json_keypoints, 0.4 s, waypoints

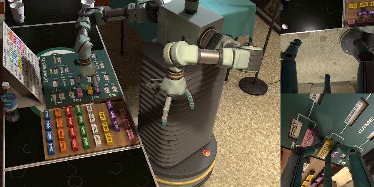R 459 -229 750, -7 10 -99, -91 41 10, 26, tips 0 -24 147, 16 12 144, -16 12 145. L 496 364 1043, 0 0 -100, 0 -100 0, 142, tips 0 82 147, 71 -41 147, -71 -41 147. Base. Camera 1267 1038 1928, -52 -57 -63, -76 65 5
{"right": {"points": [466.3, -241.7, 869.3, 479.6, -238.9, 747.8, 437.4, -220.0, 752.5], "thumb": [0.0, -24.3, 146.6], "index": [16.0, 11.7, 144.3], "middle": [-15.7, 11.7, 144.5]}, "left": {"points": [496.2, 364.4, 1163.3, 496.0, 283.4, 1043.2, 495.9, 445.5, 1043.3], "thumb": [0.0, 82.0, 146.6], "index": [71.1, -41.0, 146.5], "middle": [-71.1, -41.1, 146.5]}, "base": [0.0, 0.0, 0.000]}

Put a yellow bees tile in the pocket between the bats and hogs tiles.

{"right": {"points": [463.4, -240.0, 863.3, 472.8, -235.1, 742.7, 443.9, -222.2, 745.2], "thumb": [0.0, -17.9, 144.2], "index": [14.3, 8.5, 143.1], "middle": [-14.2, 8.4, 143.3]}, "left": {"points": [495.9, 364.2, 1163.4, 495.9, 283.2, 1043.4, 495.7, 445.3, 1043.5]}, "base": [0.7, 0.3, 0.001]}
